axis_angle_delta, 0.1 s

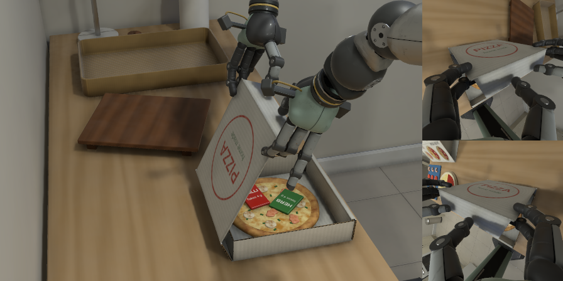R 540 -78 260, 24 56 -80, 35 -81 -46, 59, tips 0 -45 145, 23 45 146, 0 31 146, -23 102 129. L 540 82 261, 24 -56 -80, -35 -81 46, 59, tips 0 44 145, 23 -45 146, 0 -32 146, -23 -101 131. Base. Camera 840 849 791, -18 -81 -56, -97 22 -1

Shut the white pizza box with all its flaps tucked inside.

right position: -0.3 0.3 -0.1; rotation: 0.39 -0.24 0.89 1.0; gripper: 4.4; thumb: 0.0 0.0 0.0; index: 0.0 -0.3 0.0; middle: 0.0 -0.2 0.0; ring: 0.0 0.0 0.0
left position: -0.3 -0.3 -0.2; rotation: -0.28 -0.40 -0.87 1.0; gripper: 4.4; thumb: 0.0 0.0 0.0; index: 0.0 0.3 0.0; middle: 0.0 0.3 -0.1; ring: 0.0 -0.2 -0.2
base: 0.0 0.0 0.0
